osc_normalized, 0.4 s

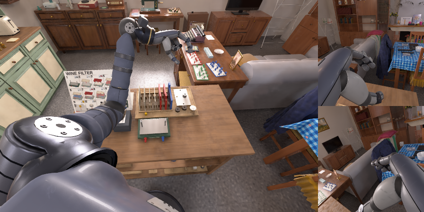R 407 -451 566, 61 63 -48, 78 -59 22, 96, tips 15 -12 123, 21 106 124, 4 106 125, -13 107 122, -28 104 102. L 567 240 508, 9 -71 -70, -88 27 -38, 53, tips 15 -12 124, 24 -79 126, 6 -82 125, -10 -40 66, -21 -39 60. Base. Head 35 51. Camera 113 44 783, 52 36 -78, 57 -82 0

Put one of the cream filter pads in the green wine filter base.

[0.000, 0.000, 0.000, 0.000, 0.000, 0.000, -1.00, 0.000, 0.000, 0.000, 0.000, 0.000, 0.000, 0.000, 0.000, 0.000, 0.000, 0.000, 0.000, 0.000, 0.000, 0.000, 0.086, 0.349, -0.453, 0.351, -0.103, -0.099, 0.52, 0.000, -0.064, 0.001, 0.000, 0.063, 0.001, 0.000, 0.097, 0.000, 0.000, 0.000, 0.000, 0.000, 0.000, 0.000, 0.000, 0.000, 0.000, 0.000, 0.000]
